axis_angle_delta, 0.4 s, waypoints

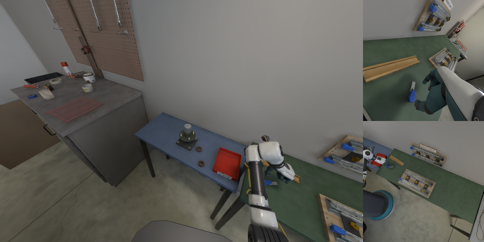R 461 -385 90, 0 0 -100, 0 -100 0, 30, tips 15 16 124, 14 78 126, 7 43 74, -10 40 66, -21 39 59. Base. Camera 75 18 698, 75 16 -64, 20 -98 0

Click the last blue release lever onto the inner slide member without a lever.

position: 0.1 -0.2 -0.1; rotation: 0.94 -0.32 0.15 0.2; gripper: 3.0; thumb: 0.0 0.0 0.0; index: 0.0 0.0 0.0; middle: 0.0 0.0 0.0; ring: 0.0 0.0 -0.1; little: 0.0 0.0 -0.1
base: 0.0 -0.1 -0.1
